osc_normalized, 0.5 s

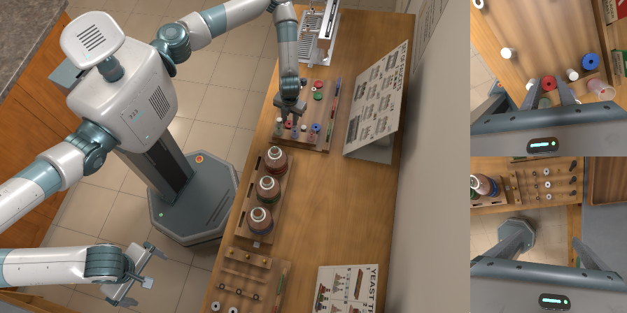R 427 -430 383, 0 0 -100, 0 -100 0, 128. L 444 379 46, 0 0 -100, 100 -1 0, 38. Base. Camera 819 -334 1345, -34 31 -89, 84 52 -14

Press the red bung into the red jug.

[0.000, 0.000, 0.000, 0.000, 0.000, 0.000, -1.00, -0.053, -0.050, 0.459, -0.003, -0.006, -0.407, 0.56, 0.000, 0.000, 0.000]
